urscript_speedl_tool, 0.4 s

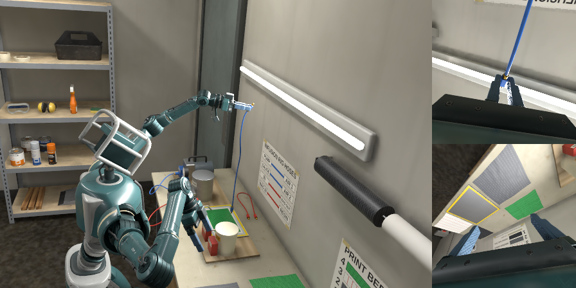R 19 810 1074, 46 88 -10, 21 1 98, 110. L 184 496 1636, 99 13 -4, 4 0 100, 16. Base. Camera 1137, 3 39 92, 100 -7 0

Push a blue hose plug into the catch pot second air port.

speedl(in_tool([0.000, 0.000, 0.000, 0.00, 0.00, 0.00]), a=5) # right
rq_move(0) # right
speedl(in_tool([0.000, 0.000, 0.000, 0.00, 0.00, 0.00]), a=5) # left
rq_move(255) # left
set_base([0.017, -0.085, 0.134])
